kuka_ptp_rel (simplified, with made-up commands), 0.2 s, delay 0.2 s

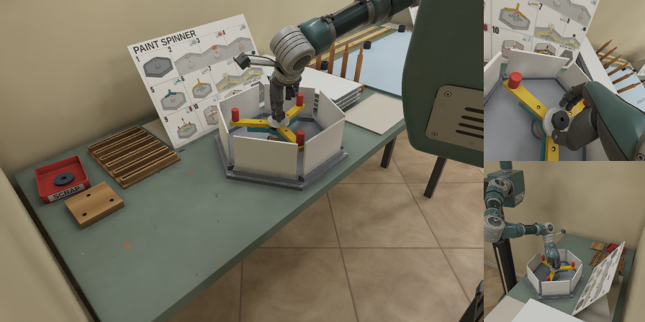R joints 58 65 -89 119 31 -89 119, 448 -297 102, 0 1 -100, 56 -83 -1, 43, tips 15 17 124, 23 75 125, 6 75 125, -10 41 60, -21 39 55. Torso joints 859. Base. Camera 69 386 529, 47 -64 -60, -82 -56 -5

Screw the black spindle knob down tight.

PTP_REL {A1 0.33, A2 5.08, A3 -0.91, A4 -1.58, A5 2.07, A6 18.76, A7 -20.29}
GRIP(42.2)
